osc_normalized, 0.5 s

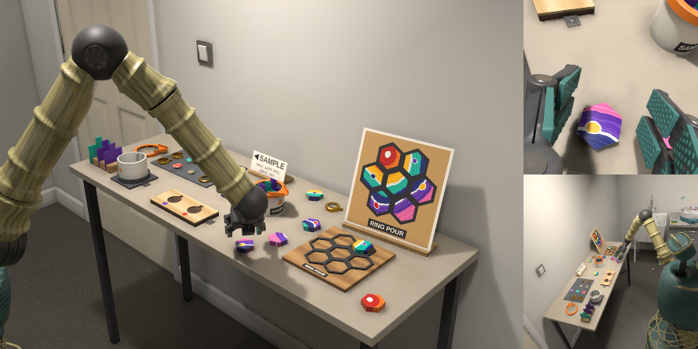R 577 -589 70, 54 47 -70, 65 -76 -1, 68. Base. Camera -589 -1414 910, 75 49 -43, 54 -84 -2

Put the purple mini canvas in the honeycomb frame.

[0.001, -0.003, -0.010, 0.000, 0.000, 0.000, -0.21, 0.000, 0.000, 0.000]
